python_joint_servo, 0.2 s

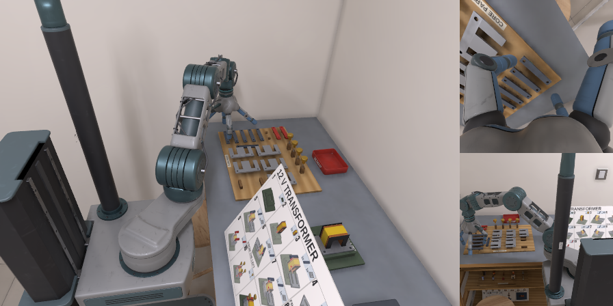R joints -53 -16 45 66 5 68 -27, 352 587 70, 3 0 -100, -2 100 0, 101, tips 0 -60 157, 124 0 138, 0 60 157, -124 0 138. Torso joints 578. Base. Camera 183 -508 764, 13 79 -60, 99 -15 2
arm.servo_j([-0.927, -0.273, 0.782, 1.155, 0.088, 1.194, -0.471])
arm.gripper.move(0.101)
arm.move_thumb(0.000, -0.060, 0.157)
arm.move_index(0.124, 0.000, 0.138)
arm.move_middle(0.000, 0.060, 0.157)
arm.move_ring(-0.124, 0.000, 0.138)
torso.move(0.578)
base.move(0.000, 0.000, 0.000)

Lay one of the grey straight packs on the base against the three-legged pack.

arm.servo_j([-0.920, -0.279, 0.790, 1.185, 0.074, 1.153, -0.457])
